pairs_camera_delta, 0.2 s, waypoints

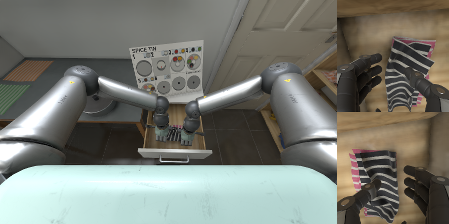R 108 167 720, 0 50 87, -8 87 -49, 40, tips 0 -30 145, 23 28 147, 0 28 146, -23 28 147. L -35 147 732, 0 51 86, 18 -84 50, 39, tips 0 29 145, 23 -28 147, 0 -27 147, -23 -28 147. Base. Head 0 58. Camera 1373, 0 -53 -85

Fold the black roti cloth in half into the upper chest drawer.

R: position x=+0 y=+8 z=+22 rotation rx=-2.9 ry=-0.3 rz=-0.5 grip=-1 thumb thumb_x=+0 thumb_y=+1 thumb_z=-1 index index_x=+0 index_y=+0 index_z=+0 middle middle_x=+0 middle_y=+0 middle_z=+0 ring ring_x=+0 ring_y=+0 ring_z=+0 | L: position x=+1 y=+5 z=+22 rotation rx=-3.1 ry=+1.6 rz=+1.7 grip=+1 thumb thumb_x=+0 thumb_y=+1 thumb_z=+0 index index_x=+0 index_y=+1 index_z=+0 middle middle_x=+0 middle_y=+0 middle_z=+0 ring ring_x=+0 ring_y=+0 ring_z=+0 | base forward=+0 left=-1 turn_left=+0.0 | head pan=+0.1 tilt=+0.0
